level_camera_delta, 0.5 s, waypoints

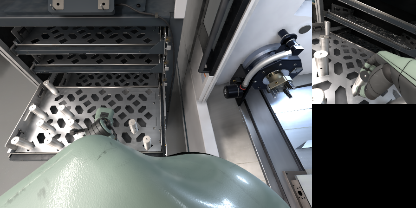R -282 694 325, -25 97 4, -1 -4 100, 41, tips 20 26 149, 31 85 150, 8 86 150, -14 51 69. Base. Head 45 57. Camera 811, 0 84 54, 100 0 0

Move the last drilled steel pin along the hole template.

R499475500500500500512t499495500i500507500m500506500r500497510 B500500500
